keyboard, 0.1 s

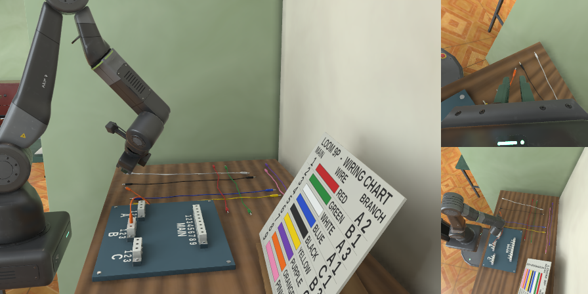R -285 365 1191, -39 62 68, 37 -58 73, 19. Base. Camera 479, 0 25 97, 100 1 0

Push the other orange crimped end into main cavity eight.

> a4 f7 w17 k3 e3 j6
